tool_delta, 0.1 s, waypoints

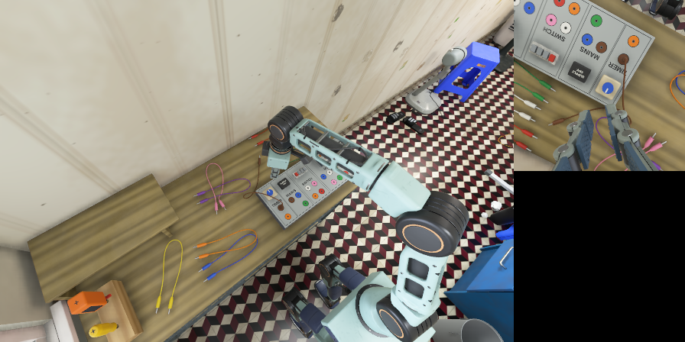R 93 721 385, 2 100 7, -18 7 -98, 20. Base. Camera 952, 4 88 47, 100 -4 0

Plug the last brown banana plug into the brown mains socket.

R480473528509501455500
